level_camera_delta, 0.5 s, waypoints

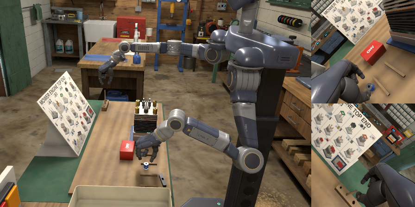R -266 543 1482, 0 100 0, -96 0 -28, 11, tips 15 28 124, 15 66 125, 7 43 74, -10 40 66, -22 39 59. L -4 658 912, 0 100 0, 97 0 -24, 19, tips 14 -24 124, 15 -72 125, 6 -44 74, -10 -40 66, -21 -39 60. Base. Camera 722, 2 41 91, 100 -6 0

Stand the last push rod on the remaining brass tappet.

R491524510500500500501t500500500i500500500m500500499r500500500l500500500 L500500500500500500501t500500500i500500500m500500500r500500500l500500500 B500500500
